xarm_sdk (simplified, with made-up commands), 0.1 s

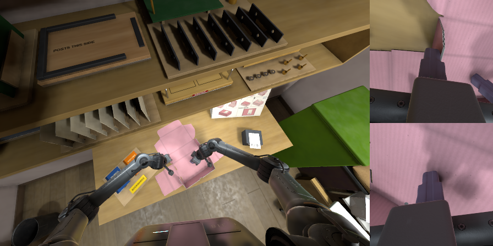R 276 -65 17, -21 38 -90, 75 -53 -39, 0. L 291 109 72, 8 -15 -99, 46 -87 17, 0. Base. Head -5 69. Camera 216 -5 972, 36 -3 -93, -9 -100 0
right.set_servo_cartesian([276.4, -65.0, 16.9, -156.5, -10.3, 50.7])
right.set_gripper_position(0)
left.set_servo_cartesian([291.1, 108.6, 72.2, 170.4, -0.2, 27.6])
left.set_gripper_position(0)
base.move(0.0, 0.0, 0.0)
head.move(-5.0, 68.8)

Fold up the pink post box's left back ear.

right.set_servo_cartesian([275.3, -64.9, 8.9, -156.9, -10.4, 50.5])
right.set_gripper_position(4)
left.set_servo_cartesian([303.9, 83.4, 65.2, 170.3, -0.2, 27.6])
left.set_gripper_position(4)
base.move(-0.1, 0.2, 0.0)
